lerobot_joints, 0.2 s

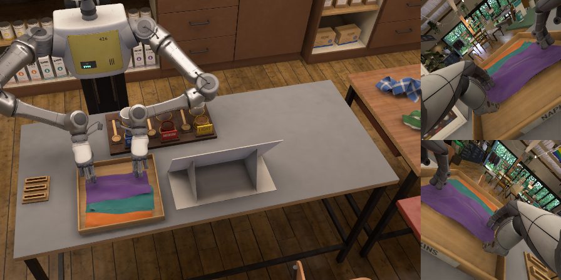R joints 90 50 -114 123 22 -68 121, 637 -101 861, 21 0 -98, 98 1 21, 38, tips 14 24 134, 25 78 135, 7 78 136, -11 43 71. L joints 57 46 -71 119 19 -76 82, 652 87 860, 21 -3 -98, -97 13 -21, 39, tips 14 -23 134, 26 -78 135, 7 -78 135, -11 -43 71. Torso joints 649. Base. Camera 1749 44 2231, -64 20 -74, 26 96 3
{"right_j1.pos": 90.4, "right_j2.pos": 50.3, "right_j3.pos": -113.8, "right_j4.pos": 122.9, "right_j5.pos": 21.6, "right_j6.pos": -68.2, "right_j7.pos": 120.7, "right_grip.pos": 37, "right_thumb_x.pos": 14.2, "right_thumb_y.pos": 23.6, "right_thumb_z.pos": 133.7, "right_index_x.pos": 25.4, "right_index_y.pos": 78.2, "right_index_z.pos": 135.4, "right_middle_x.pos": 6.7, "right_middle_y.pos": 77.7, "right_middle_z.pos": 135.5, "right_ring_x.pos": -10.6, "right_ring_y.pos": 43.5, "right_ring_z.pos": 71.4, "left_j1.pos": 56.9, "left_j2.pos": 46.1, "left_j3.pos": -71.5, "left_j4.pos": 118.9, "left_j5.pos": 18.6, "left_j6.pos": -76.4, "left_j7.pos": 82.0, "left_grip.pos": 37, "left_thumb_x.pos": 14.1, "left_thumb_y.pos": -23.2, "left_thumb_z.pos": 134.1, "left_index_x.pos": 25.6, "left_index_y.pos": -78.1, "left_index_z.pos": 135.4, "left_middle_x.pos": 6.9, "left_middle_y.pos": -78.1, "left_middle_z.pos": 135.3, "left_ring_x.pos": -10.8, "left_ring_y.pos": -43.2, "left_ring_z.pos": 71.2, "t1.pos": 648.6, "forward.pos": 0.0, "left.pos": 0.0, "turn_left.pos": 0.0}

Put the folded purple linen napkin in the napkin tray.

{"right_j1.pos": 90.6, "right_j2.pos": 50.6, "right_j3.pos": -113.6, "right_j4.pos": 123.7, "right_j5.pos": 21.9, "right_j6.pos": -68.6, "right_j7.pos": 120.6, "right_grip.pos": 37, "right_thumb_x.pos": 14.5, "right_thumb_y.pos": 23.3, "right_thumb_z.pos": 133.7, "right_index_x.pos": 25.6, "right_index_y.pos": 78.6, "right_index_z.pos": 135.4, "right_middle_x.pos": 6.7, "right_middle_y.pos": 77.7, "right_middle_z.pos": 135.5, "right_ring_x.pos": -10.6, "right_ring_y.pos": 43.5, "right_ring_z.pos": 71.2, "left_j1.pos": 57.0, "left_j2.pos": 46.4, "left_j3.pos": -71.3, "left_j4.pos": 119.7, "left_j5.pos": 18.8, "left_j6.pos": -77.1, "left_j7.pos": 82.0, "left_grip.pos": 38, "left_thumb_x.pos": 13.9, "left_thumb_y.pos": -23.2, "left_thumb_z.pos": 134.1, "left_index_x.pos": 26.0, "left_index_y.pos": -78.5, "left_index_z.pos": 135.9, "left_middle_x.pos": 7.0, "left_middle_y.pos": -78.1, "left_middle_z.pos": 135.6, "left_ring_x.pos": -10.8, "left_ring_y.pos": -43.3, "left_ring_z.pos": 71.0, "t1.pos": 648.6, "forward.pos": 0.0, "left.pos": -0.1, "turn_left.pos": 0.0}
